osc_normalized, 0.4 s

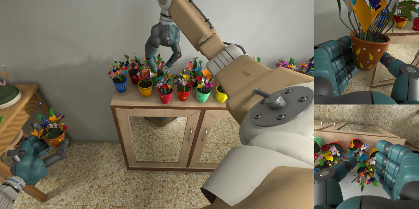R 573 -560 1137, 9 5 -99, 63 77 10, 43, tips 0 -37 180, 43 32 183, 14 32 183, -14 32 183, -43 32 183. L 677 -28 921, 54 -82 -18, -83 -56 6, 56, tips 0 42 180, 43 -39 183, 14 -39 183, -14 -39 183, -43 -39 183. Camera 81 -61 1553, 51 -49 -70, -69 -72 0

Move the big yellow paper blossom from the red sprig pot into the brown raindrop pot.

[-0.157, -0.365, -0.174, 0.012, 0.006, 0.196, 0.46, 0.000, 0.001, 0.003, 0.000, 0.000, 0.000, 0.000, 0.000, 0.000, 0.000, 0.000, 0.000, 0.000, 0.000, 0.000, 0.013, 0.003, 0.008, 0.022, 0.002, 0.008, 0.47, 0.000, 0.000, 0.000, 0.000, 0.000, 0.000, 0.000, 0.000, 0.000, 0.000, 0.000, 0.000, 0.000, 0.000, 0.000]
